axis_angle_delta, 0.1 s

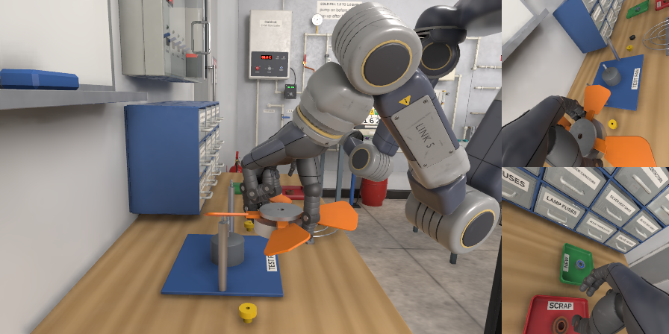R 413 -533 84, 0 1 -100, 91 -41 0, 38, tips 15 22 124, 24 74 125, 6 75 125, -10 40 64, -21 39 59. L 483 259 197, 0 0 -100, -71 70 0, 63, tips 15 -7 124, 24 -84 125, 6 -85 125, -10 -43 56, -22 -42 51. Base. Camera 521 693 359, 1 -98 -21, -100 -1 2

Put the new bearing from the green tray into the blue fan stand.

right position: 5.3 -1.6 -0.2; rotation: -0.16 0.09 -0.98 0.4; gripper: 4.5; thumb: 0.0 -0.5 0.1; index: 0.0 0.3 0.0; middle: 0.0 0.2 0.1; ring: 0.0 0.0 0.2; little: 0.0 0.0 0.0
left position: 0.0 0.0 0.1; rotation: -0.06 0.81 0.58 0.1; gripper: 4.8; thumb: 0.2 -3.0 -0.4; index: -0.2 1.4 -0.2; middle: 0.0 1.5 -0.3; ring: 0.0 0.0 0.0; little: 0.1 0.1 0.1
base: 0.0 0.0 0.0
